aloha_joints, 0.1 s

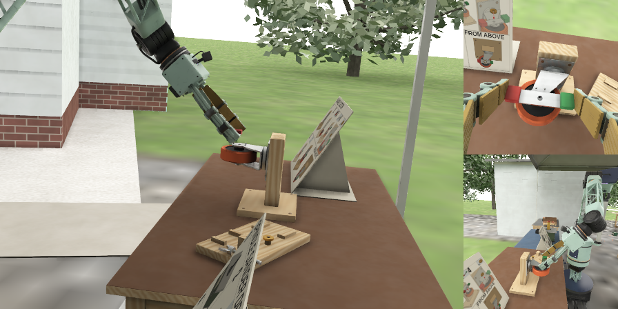R joints -32 44 84 125 -59 115, 932 281 196, 46 -54 -71, -76 -65 0, 119. Torso joints 31. Base. Camera -33 -762 450, 66 72 -22, 74 -66 7
[-0.555, 0.770, 1.474, 2.181, -1.022, 2.006, 0.67, 0.031, 0.000, 0.000, 0.000]

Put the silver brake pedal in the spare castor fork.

[-0.540, 0.777, 1.480, 2.167, -1.001, 2.013, 0.61, 0.031, 0.000, 0.000, 0.000]
